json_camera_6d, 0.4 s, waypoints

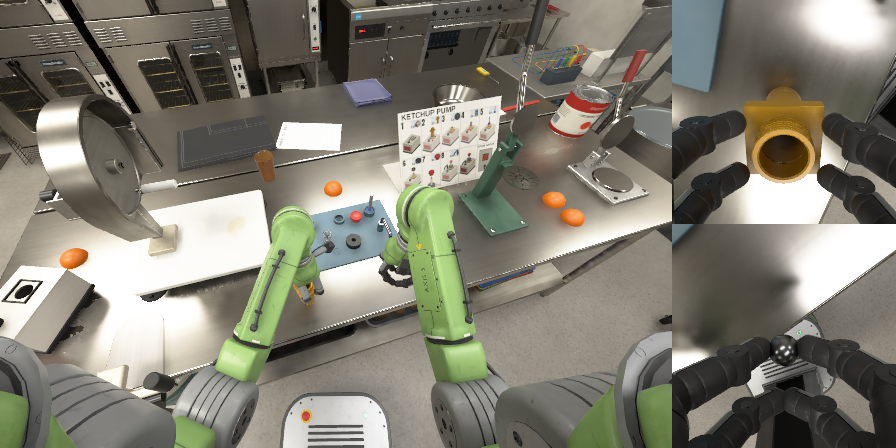R 150 127 659, 0 60 80, 94 26 -20, 14, tips 18 -14 146, 18 15 146, -18 5 146, -18 -6 146. L -82 163 715, 0 60 80, 52 68 -52, 45, tips 18 30 146, 18 -31 146, -18 -30 147, -18 30 147. Base. Head 0 53. Camera 770, 0 -60 -80
{"right": {"position": [0.150, 0.127, 0.659], "rotation": [0.329, -0.752, 0.571, 0.944, 0.264, -0.196], "gripper": 0.014, "thumb": [0.018, -0.014, 0.146], "index": [0.018, 0.015, 0.146], "middle": [-0.018, 0.005, 0.146], "ring": [-0.018, -0.006, 0.146]}, "left": {"position": [-0.082, 0.163, 0.715], "rotation": [0.855, -0.414, 0.312, 0.518, 0.681, -0.518], "gripper": 0.045, "thumb": [0.018, 0.030, 0.146], "index": [0.018, -0.031, 0.146], "middle": [-0.018, -0.030, 0.147], "ring": [-0.018, 0.030, 0.147]}, "base": [0.000, 0.000, 0.000], "head": [-0.009, 0.921]}

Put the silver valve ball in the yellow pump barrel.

{"right": {"position": [0.150, 0.127, 0.659], "rotation": [0.329, -0.753, 0.570, 0.944, 0.263, -0.197], "gripper": 0.000, "thumb": [0.018, -0.003, 0.142], "index": [0.018, -0.002, 0.139], "middle": [-0.018, -0.009, 0.139], "ring": [-0.018, 0.009, 0.139]}, "left": {"position": [-0.082, 0.163, 0.715], "rotation": [0.855, -0.415, 0.312, 0.519, 0.681, -0.517], "gripper": 0.034, "thumb": [0.018, 0.025, 0.146], "index": [0.018, -0.025, 0.146], "middle": [-0.018, -0.025, 0.147], "ring": [-0.018, 0.025, 0.147]}, "base": [0.000, 0.000, 0.000], "head": [-0.008, 0.921]}
